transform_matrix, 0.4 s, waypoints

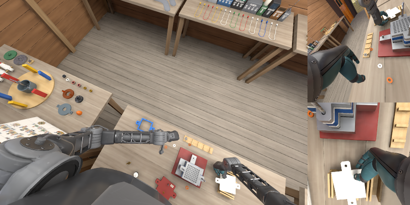R 217 -532 39, -49 -67 -56, 21 53 -82, 20, tips 15 29 124, 21 64 125, 4 64 125, -13 65 121. L 289 -86 135, 0 0 -100, -59 81 0, 29, tips 15 -16 124, 15 -78 125, 6 -44 74, -10 -41 66. Base. Camera 208 24 994, 30 15 -94, 44 -90 0
right matrix: -0.847 0.206 -0.490 0.217 0.517 0.533 -0.670 -0.532 0.123 -0.820 -0.559 0.039; gripper: 0.020; thumb: 0.015 0.029 0.124; index: 0.021 0.064 0.125; middle: 0.004 0.064 0.125; ring: -0.013 0.065 0.121
left matrix: -0.808 -0.590 0.003 0.289 -0.590 0.808 0.000 -0.086 -0.002 -0.002 -1.000 0.135; gripper: 0.029; thumb: 0.015 -0.016 0.124; index: 0.015 -0.078 0.125; middle: 0.006 -0.044 0.074; ring: -0.010 -0.041 0.066
base: 0.000 0.000 0.000

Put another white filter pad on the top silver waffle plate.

right matrix: -0.847 0.208 -0.490 0.213 0.518 0.533 -0.670 -0.539 0.122 -0.821 -0.558 0.039; thumb: 0.015 0.029 0.125; index: 0.021 0.064 0.126
left index: 0.015 -0.077 0.125; middle: 0.006 -0.043 0.074
